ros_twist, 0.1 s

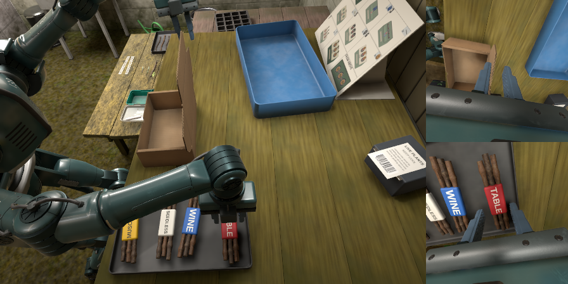R 616 -356 929, 0 0 -100, 99 -15 0, 46. L 605 141 1103, 9 -12 -99, 98 -16 11, 22. Base. Camera 583 -596 1515, 5 62 -78, 98 -18 -8

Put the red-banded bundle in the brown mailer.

right_twist: {linear: {x: -0.009, y: 0.010, z: -0.126}, angular: {x: 0.00, y: 0.00, z: 0.00}}
right_gripper: {position: 0.046}
left_twist: {linear: {x: 0.000, y: 0.000, z: 0.000}, angular: {x: 0.00, y: 0.00, z: 0.00}}
left_gripper: {position: 0.022}
cmd_vel: {linear: {x: 0.000, y: 0.000}, angular: {z: 0.00}}
